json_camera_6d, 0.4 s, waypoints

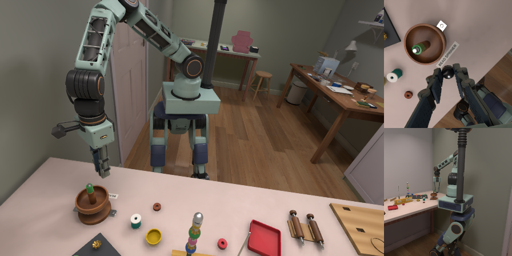R -286 128 621, -12 83 55, -75 -44 50, 25. Base. Camera 1389, 13 -82 -55
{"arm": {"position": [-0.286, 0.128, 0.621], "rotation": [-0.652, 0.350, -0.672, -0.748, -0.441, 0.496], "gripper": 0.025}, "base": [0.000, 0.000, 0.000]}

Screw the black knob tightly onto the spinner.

{"arm": {"position": [-0.280, 0.115, 0.546], "rotation": [-0.614, 0.375, -0.695, -0.780, -0.423, 0.461], "gripper": 0.017}, "base": [0.000, 0.000, 0.000]}
